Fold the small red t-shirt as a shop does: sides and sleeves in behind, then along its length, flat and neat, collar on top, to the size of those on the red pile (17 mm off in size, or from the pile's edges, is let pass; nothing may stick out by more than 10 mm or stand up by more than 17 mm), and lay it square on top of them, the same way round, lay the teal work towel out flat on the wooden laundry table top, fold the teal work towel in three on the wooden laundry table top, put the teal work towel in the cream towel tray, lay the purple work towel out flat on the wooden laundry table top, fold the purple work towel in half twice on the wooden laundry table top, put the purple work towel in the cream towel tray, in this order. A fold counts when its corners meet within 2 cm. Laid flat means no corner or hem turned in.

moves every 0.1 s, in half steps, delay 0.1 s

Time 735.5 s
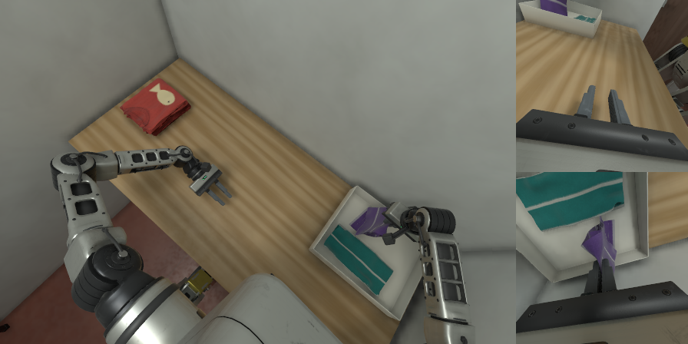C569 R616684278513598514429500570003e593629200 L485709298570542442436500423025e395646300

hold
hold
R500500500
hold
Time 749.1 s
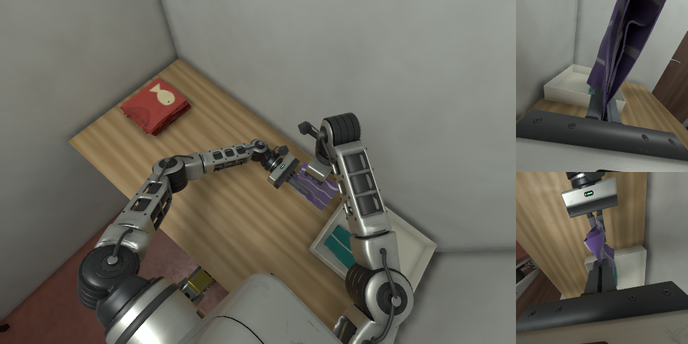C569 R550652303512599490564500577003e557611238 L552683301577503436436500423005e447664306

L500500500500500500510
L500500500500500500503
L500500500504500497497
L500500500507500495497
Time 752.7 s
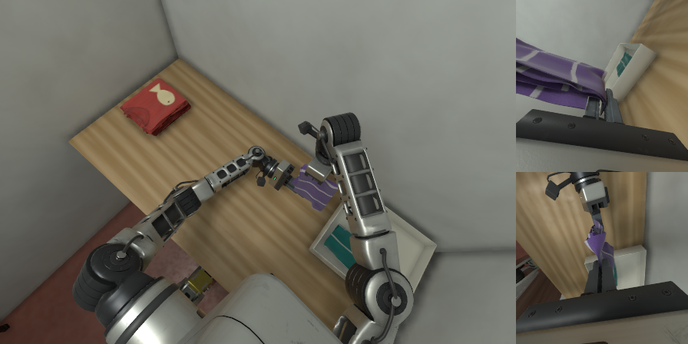C569 R550653303512599490564500577003e557611238 L553693302579500439484596479005e454680290

L497516501487500511510
L496508503491500509500
L495500506492498507504
L492500507492498507500
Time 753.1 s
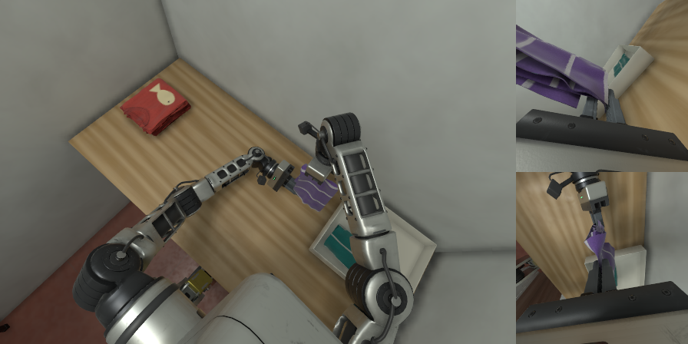C569 R550652303512599490564500577003e557611238 L552695302579501439477593472015e454680290

L491504509491498509504
L489504508491498509500
L488504510490498511503
L485504512490498511500
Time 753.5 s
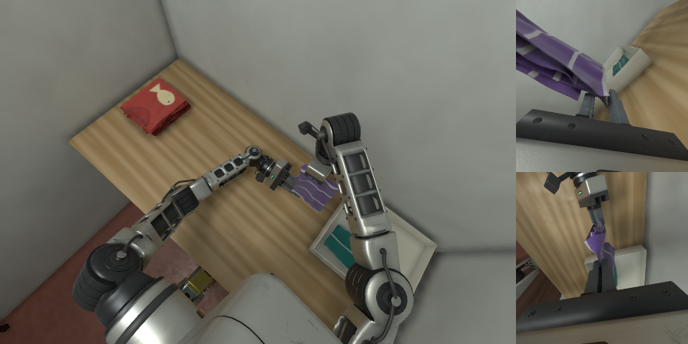C569 R550652303512599490564500577003e557611238 L550696304580502440471589465026e452680291

L484504514487498511500
L482504513485498515500
L478504516484496518500
L475506518481496519500
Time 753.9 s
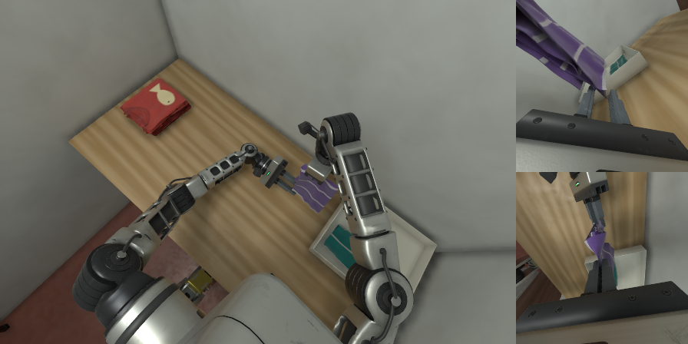C569 R550652303512599490564500577003e557611238 L547696306581504441464583457026e449680292

L472508519481496519503
L471506521481496519500
L470506518480498521500
L471508516480498521500
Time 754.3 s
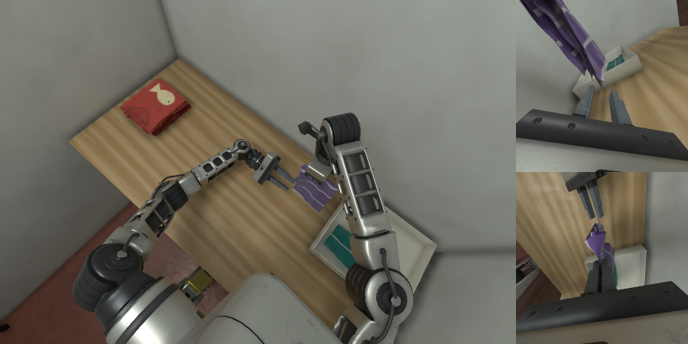C569 R550652303512599490564500577003e557611238 L540698311582508443453568443029e444679294

L471508516480496521500
L472506515480496526500
L475506514479498527500
L477506510479498527500
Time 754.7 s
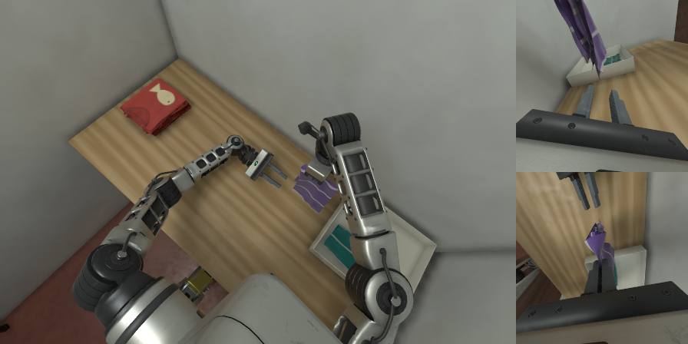C569 R550652303512599490564500577003e557611238 L534699314581514443444549433029e439677296

L475506509479498527500
L476506508480498526500
L478506507481498524500
L481504506483498523500
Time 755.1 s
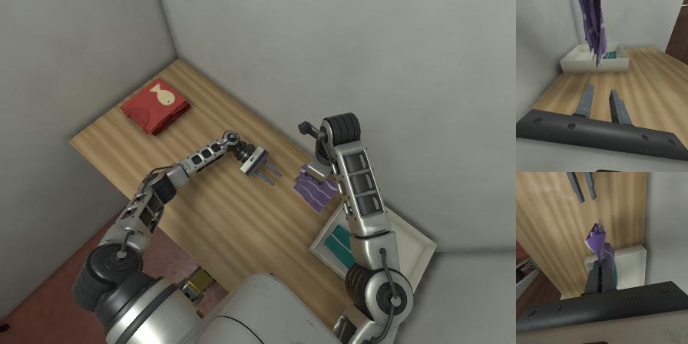C569 R550652303512599490564500577003e557611238 L529701316579520442438528427029e436675298

L482504504485498519497
L483506502486498518496
L485504503487500516500
L487504502488500514500
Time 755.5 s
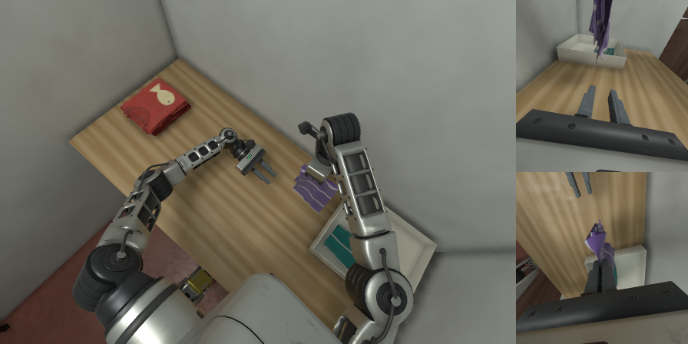C569 R550652303512599490564500577003e557611238 L525702317576526440437508423025e433673300

L490504502493498510500
L496500500497500505500
hold
L500500500500500500503
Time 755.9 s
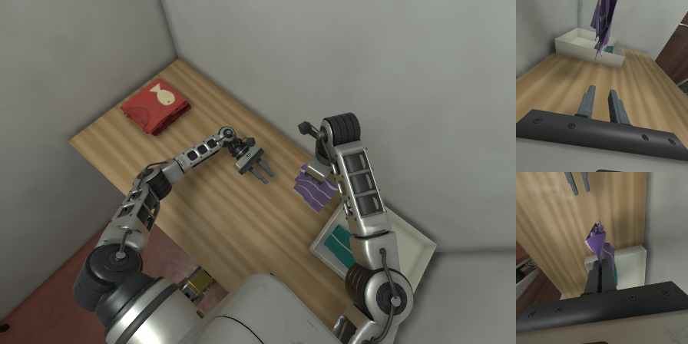C569 R550652303512599490564500577003e557611238 L523702317574527439436500423025e433672301

hold
L500500500
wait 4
L500492500498500499500
L502484501497500496500
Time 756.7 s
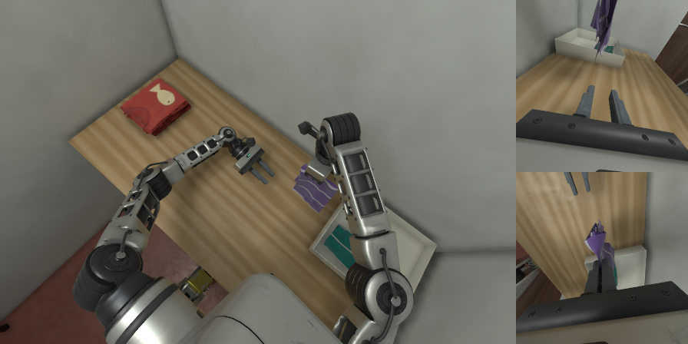C569 R550652303512599490564500577003e557611238 L523702317574527439437500423028e433672301

R500500500501500503500 L503478499497500496500
L504474497497500496500
L504472497496500495500
R500500500502500501500 L504470497496500495503
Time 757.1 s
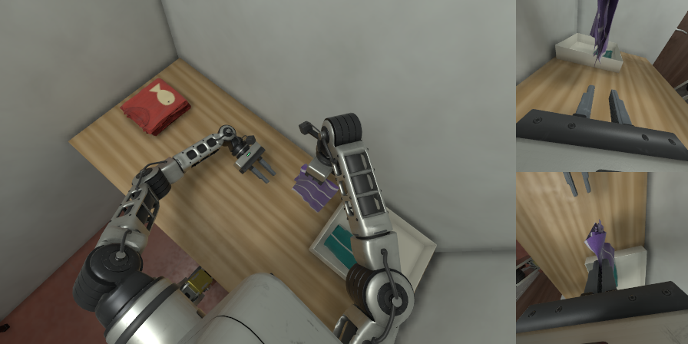C569 R550652303511599491564500577003e557611238 L524698317575524438437500423028e432671301

L505466498497500494500
R500500500501500503500 L505464498497500494500
R500500500501500503500 L506462497494500495500
R500500500504500502500 L509462496494500495500
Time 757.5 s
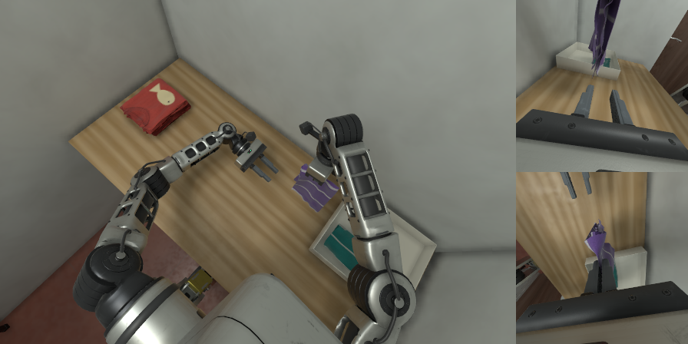C569 R550652303510599491563500577003e558612238 L525691316576519438436500423031e431671301

L510462494495500493500
R500500500501500503500 L508460493497500494503
R500500500501500503500 L508460493496500495500
L509462496494500495500
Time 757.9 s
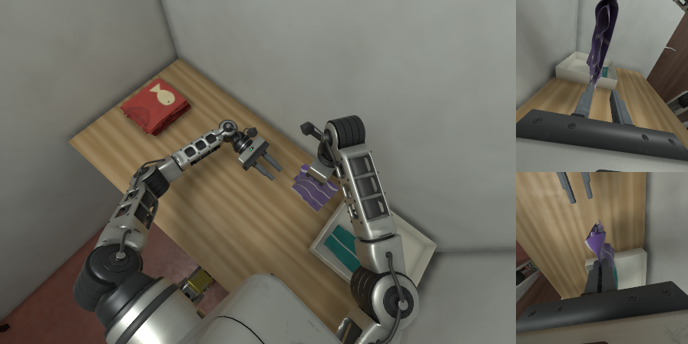C569 R550652303509599493563500577003e559612237 L527683315576514437436500423031e431670302

R500500500501500503500 L510464494494500495500
R500500500501500503500 L511466492497500494500
R501500498502500501500 L512468490497500494500
R498500499502500501500 L511470492496500495503
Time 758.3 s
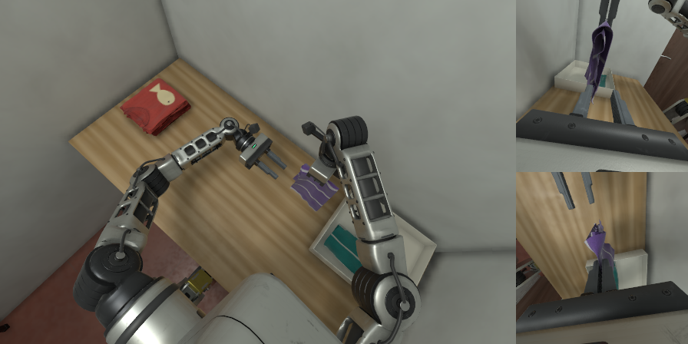C569 R550652303507600494563500577003e560612237 L529674314577508437437500423034e431670302

R500500500501500503500 L511472492497500496500
R500500500501500503500 L510476494497500496500
R500500500 L508480493
R497500501502500501500 L507484495499500497500
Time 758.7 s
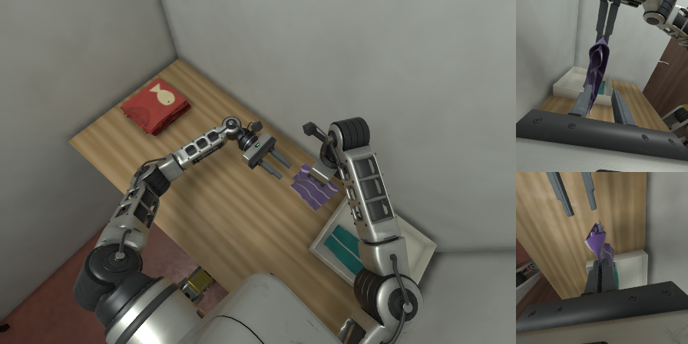C569 R550652303506600495563500577003e561612236 L531668312577504437437500423037e432670302

L504490497
R500500500 L503496499498500499500
L500500500
hold
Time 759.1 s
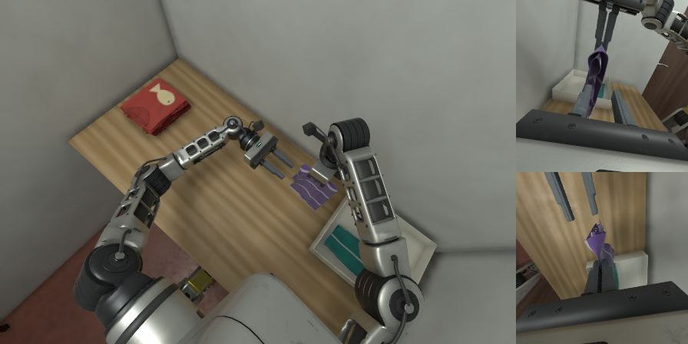C569 R550652303505600496563500577003e562612236 L532666311577503437437500423037e433669303

hold
hold
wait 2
L500494500
L500488500
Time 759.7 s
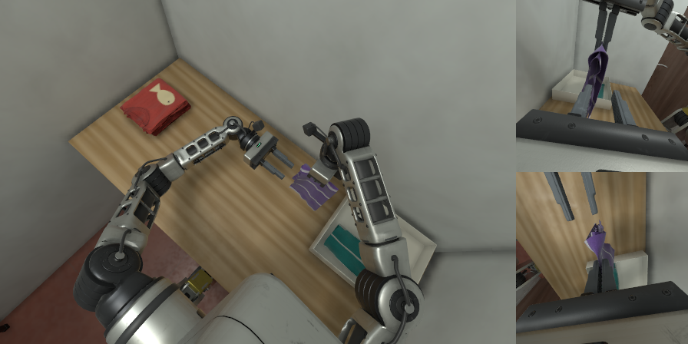C569 R550652303505600496563500577003e562612236 L532666311577503436436500423037e433670302

L501482498
L500480496502500501500
L500480496
L502482496
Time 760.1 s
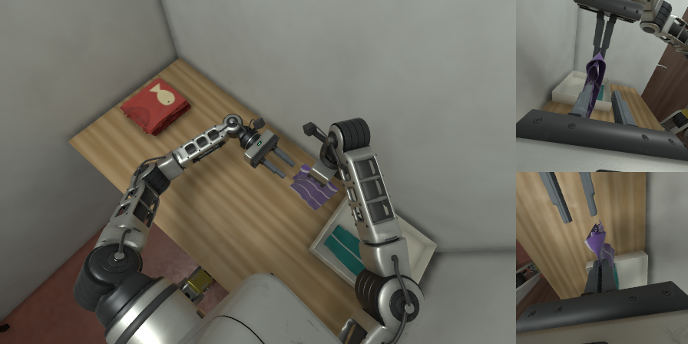C569 R550652303505600496563500577003e562612236 L532662311577504437437500423037e432669303

L505482496501500503500
L507484495
L509486491502500501500
L513490489502500501500
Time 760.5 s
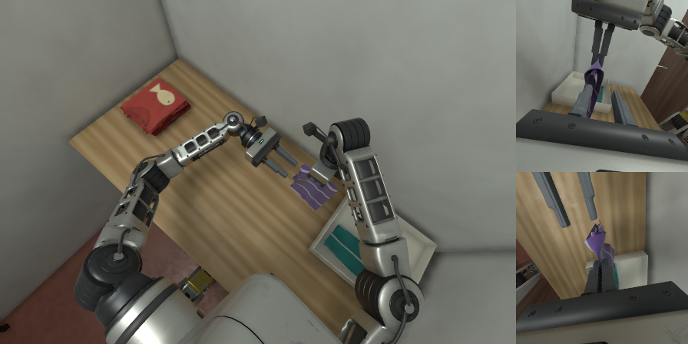C569 R550652303505600496563500577003e562612236 L533658310577505437437500423037e432667304

L515494490501500503500
L515496488
L514498487
L513500489
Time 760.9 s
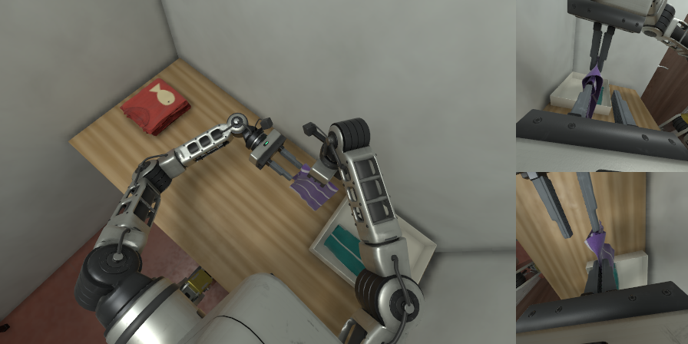C569 R550652303505600496563500577003e562612236 L536657307577506437436500423037e434667305

L512500490
L511500492
L509500491
L508500493
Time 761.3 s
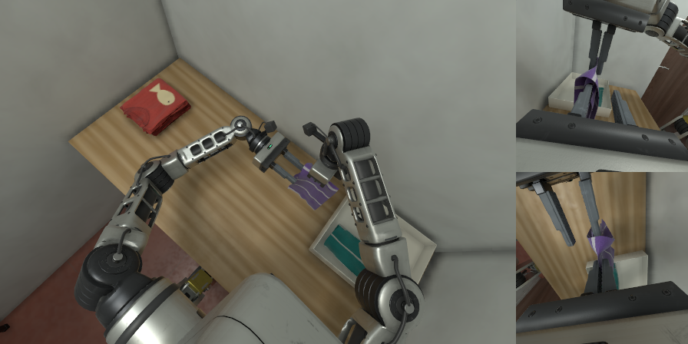C569 R550652303505600496563500577003e562612236 L539657305577506437436500423037e435667304

hold
hold
hold
hold
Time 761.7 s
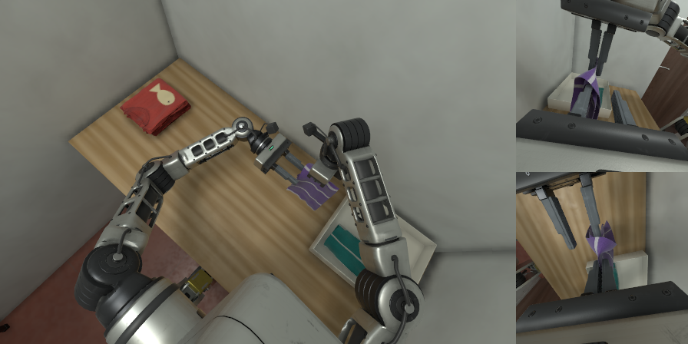C569 R550652303505600496563500577003e562612236 L540657304577506437436500423037e436667304

hold
hold
hold
hold
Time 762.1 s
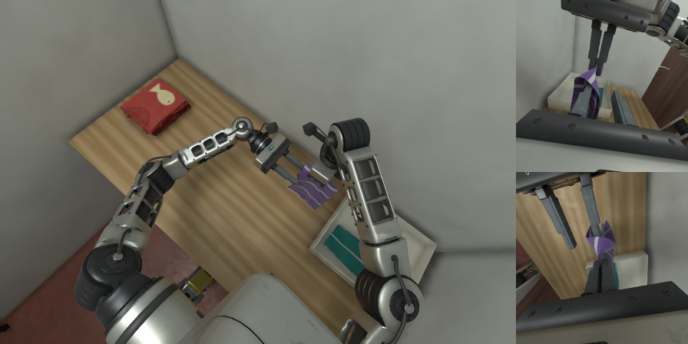C569 R550652303505600496563500577003e562612236 L540657304577506437436500423037e436667304

hold
hold
L501502498
L499504497
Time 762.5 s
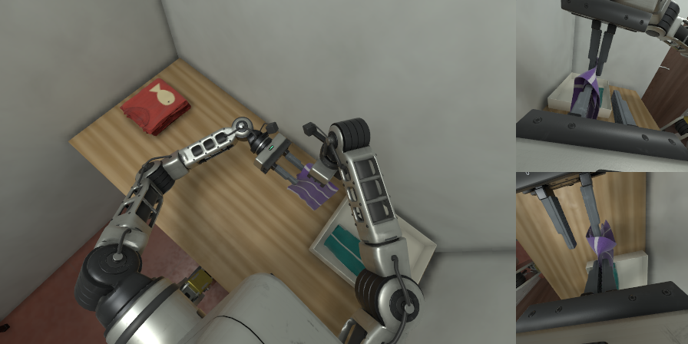C569 R550652303505600496563500577003e562612236 L540657304577506437437500423037e436667304

L500506496
L502504496
L502502496
L505502496
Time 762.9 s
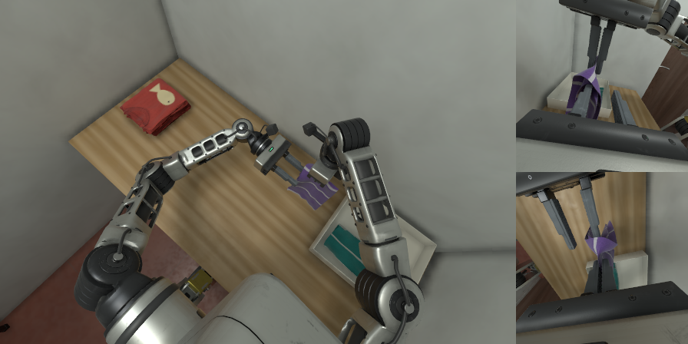C569 R550652303505600496563500577003e562612236 L540658304577506437437500423037e436668304

L505502494
L505502494
L506502492
L508500493
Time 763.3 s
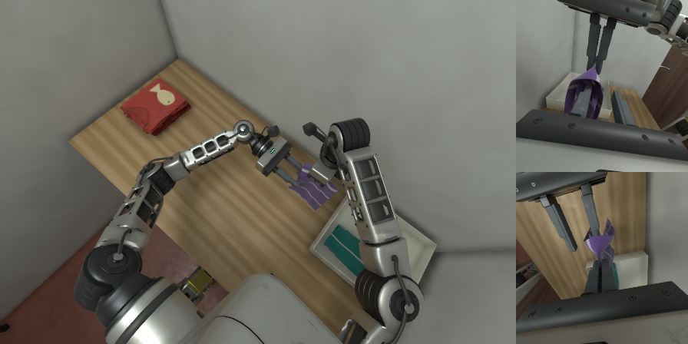C569 R550652303505600496563500577003e562612236 L541658303577506437437500423037e436668304

L508500493
L508498493
R500500500 L507496495
L505496496
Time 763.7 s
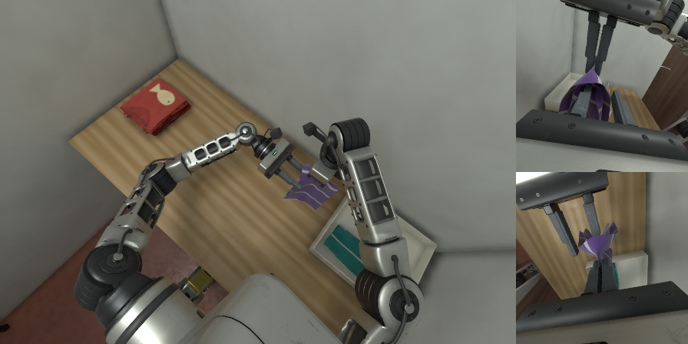C569 R550652303505600496563500577003e562612236 L543658301577506437436500423037e437669303

L503494499500500500497
L500494500
L500492500
L500492500
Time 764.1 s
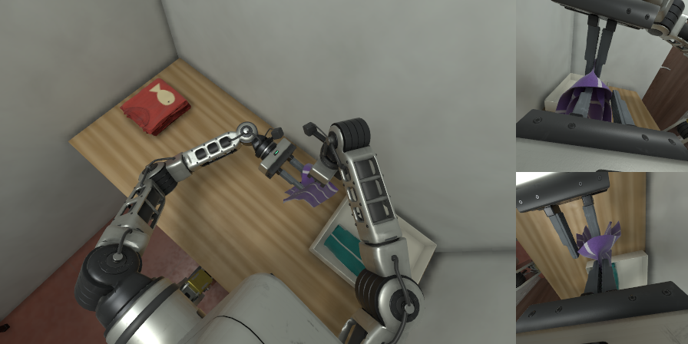C569 R550652303505600496563500577003e562612236 L543657301577506437436500423034e438668304

L500492500
L500494500
L500496500501500498503
hold
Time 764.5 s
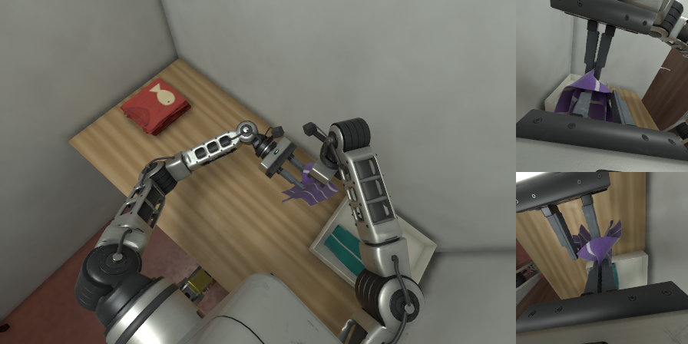C569 R550652303505600496563500577003e562612236 L543656301577507437437500423034e438668304

L501500498500500500500
L501500498500500500497
hold
L500500500
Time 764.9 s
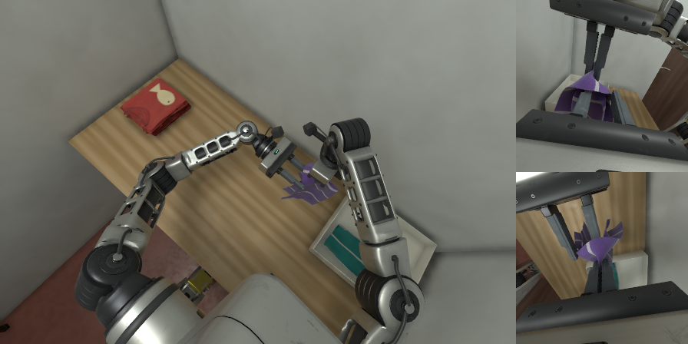C569 R550652303505600495563500577003e562612236 L543656301577506437437500423034e437668304

hold
hold
hold
L501500498500500500503
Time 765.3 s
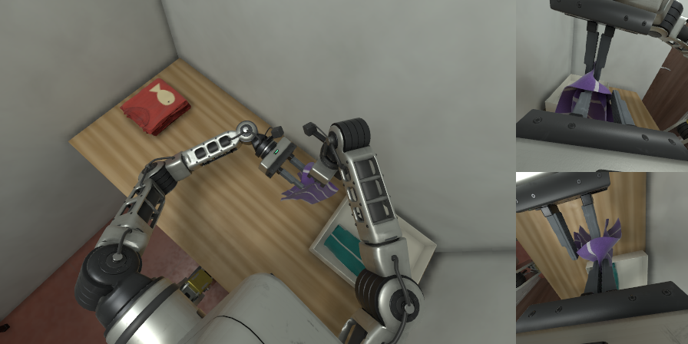C569 R550652303505600496563500577003e562612236 L543656301577506437437500423034e437668304

hold
L500500500500500500497
hold
hold
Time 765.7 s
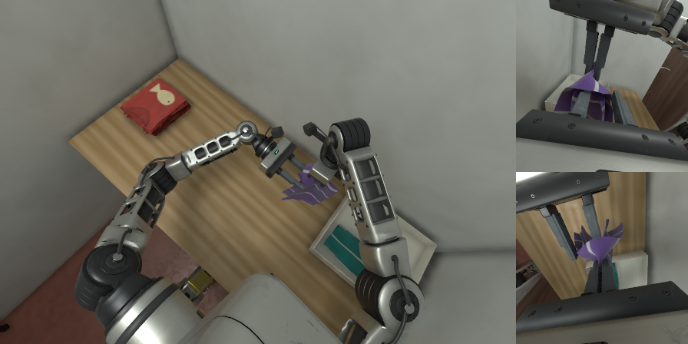C569 R550652303505600495563500577003e562612236 L543656301577506437437500423034e437668304

hold
hold
hold
hold
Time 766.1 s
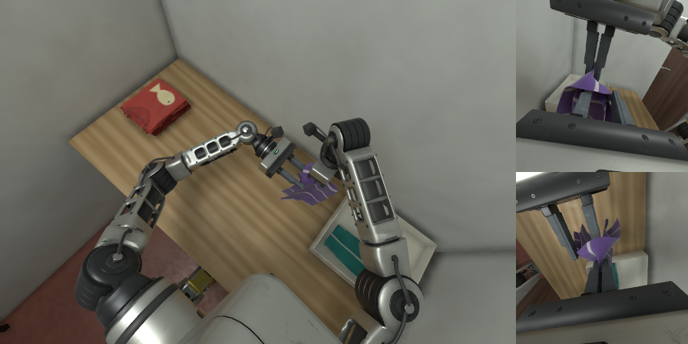C569 R550652303505600496563500577003e562612236 L543656301577506437437500423034e437668304

L501500498500500500503
hold
L500500500
L500498500500500500497
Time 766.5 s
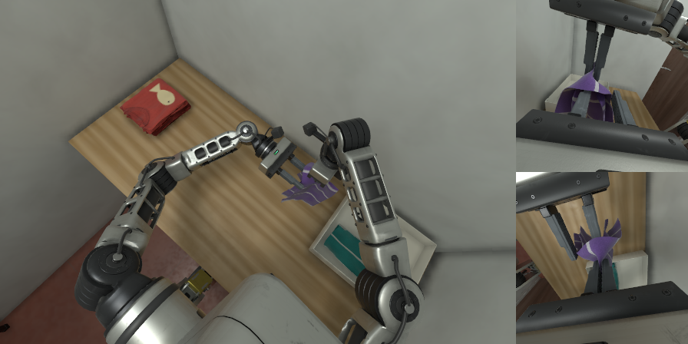C569 R550652303505600496563500577003e562612236 L543656301577507437437500422037e437668304

hold
hold
hold
hold
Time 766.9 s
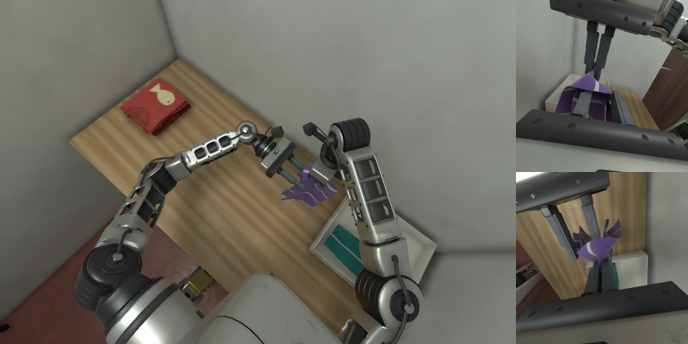C569 R550652303505600496563500577003e562612236 L543656301577507437437500422034e437668304

hold
L500500500500502500503
hold
L502500501500500500497
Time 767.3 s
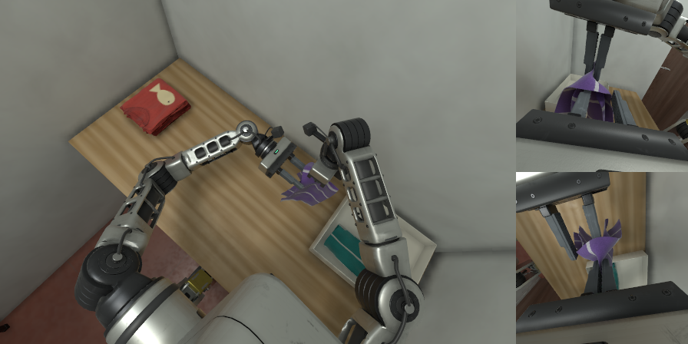C569 R550652303505600496563500577003e562612236 L543656301577507436436500423037e437667304

hold
L501500498
hold
hold
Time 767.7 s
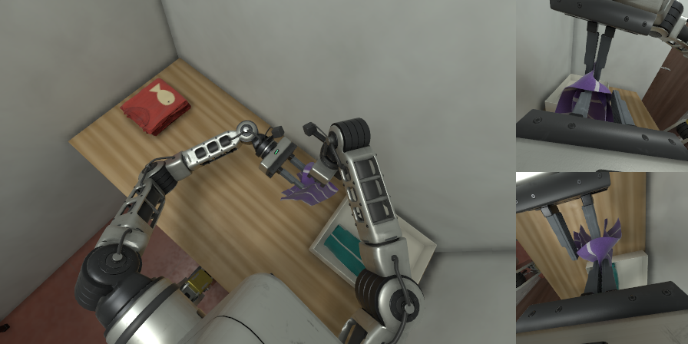C569 R550652303505600496563500577003e562612236 L543656301577507437437500423034e438667304

hold
L500500500500500500503
hold
hold
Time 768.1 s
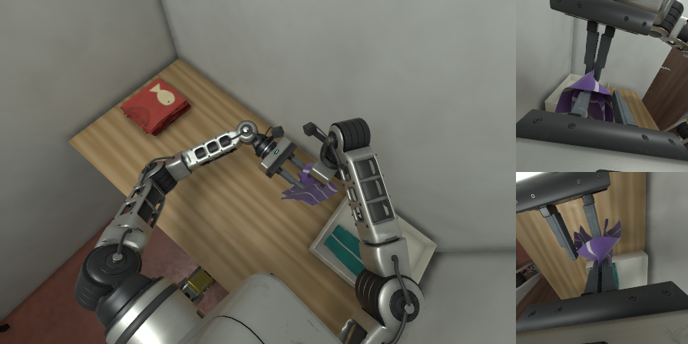C569 R550652303505600496563500577003e562612236 L543656301577507437437500423037e438667304

L500500500500500500497
hold
hold
hold
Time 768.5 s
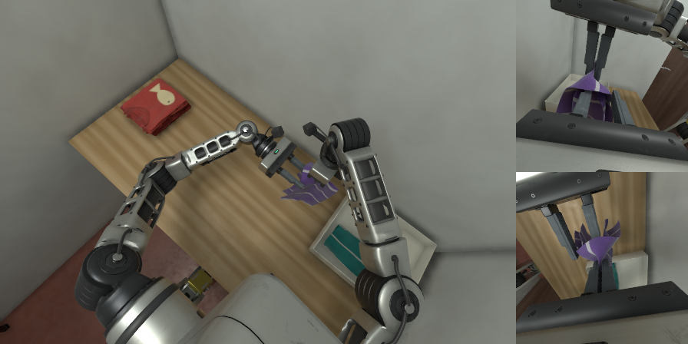C569 R550652303505600496563500577003e562612236 L543656301577507437437500423034e437667304

hold
hold
L501500498500500500503
hold
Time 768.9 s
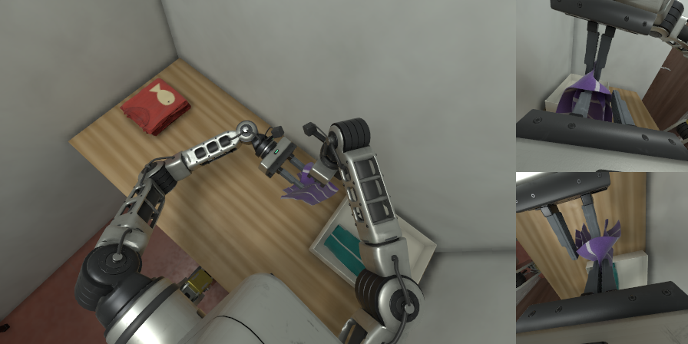C569 R550652303505600496563500577003e562612236 L543656301577507437437500423034e437667304

L500500500500500500497
hold
hold
hold
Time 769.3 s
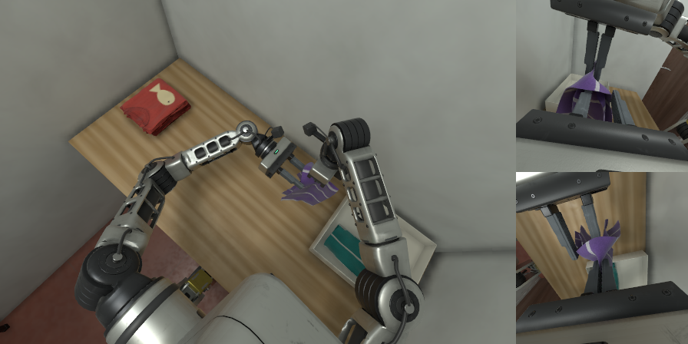C569 R550652303505600495563500577003e562612236 L543656301577507437437500422034e437667304

hold
hold
L501498498500502500503
hold
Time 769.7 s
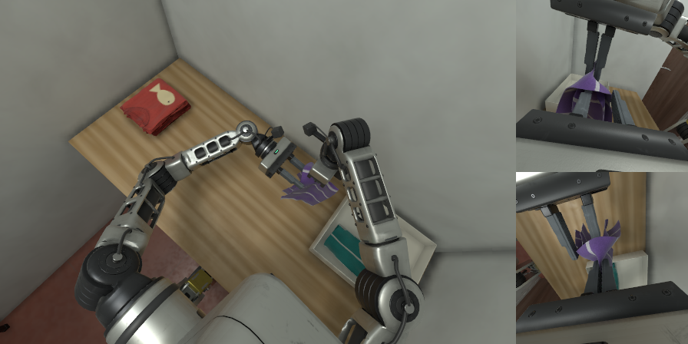C569 R550652303505600496563500577003e562612236 L543656301577507437437500423035e437667304

L502500501501500498497
hold
hold
hold
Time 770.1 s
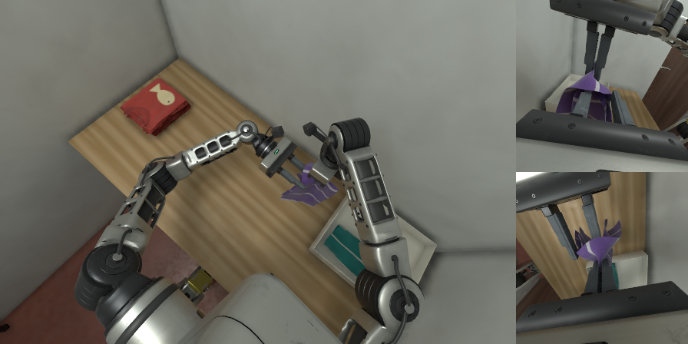C569 R550652303505600496563500577003e562612236 L543656301577507437436501423034e438668304

hold
hold
L501500498500500500503
hold
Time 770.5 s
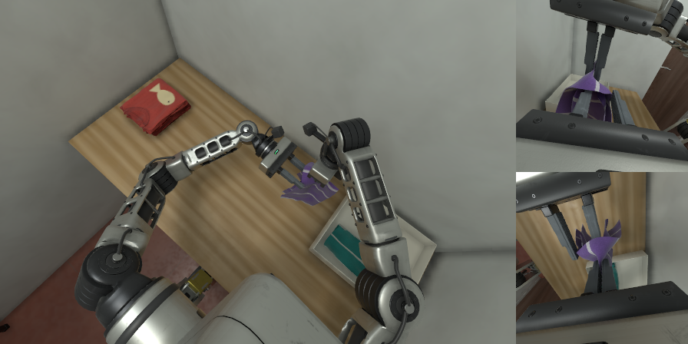C569 R550652303505600496563500577003e562612236 L543656301577507437436500423034e438668304

hold
L500500500500500500497
hold
hold
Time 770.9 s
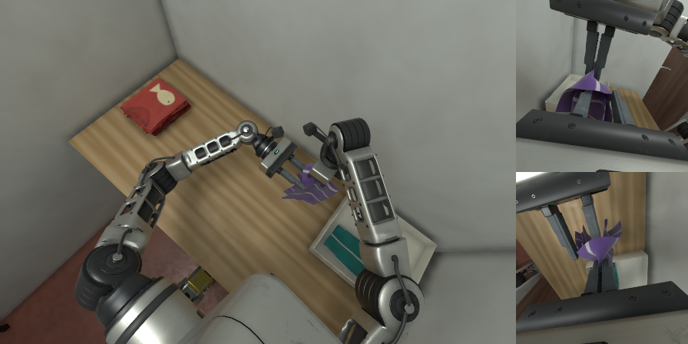C569 R550652303505600496563500577003e562612236 L543656301577507437437500423034e438668304

hold
hold
hold
L500500500500500500503
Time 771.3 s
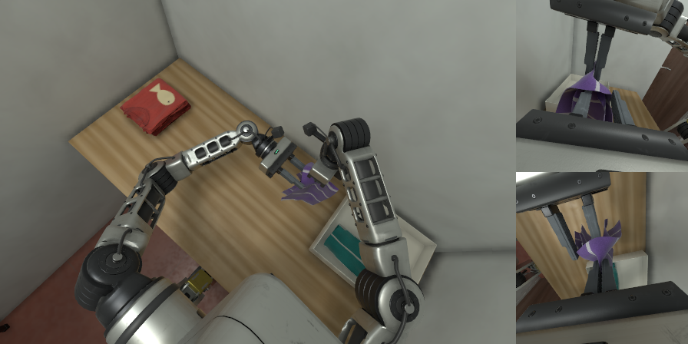C569 R550652303505600495563500577003e562612236 L543656301577507437437500423034e438668304

hold
hold
L501498498500500500497
hold
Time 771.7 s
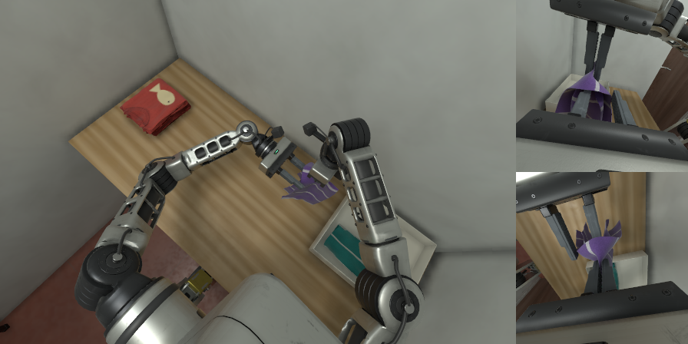C569 R550652303505600496563500577003e562612236 L543656301577507437437500423037e438668304

hold
L500500500
hold
hold
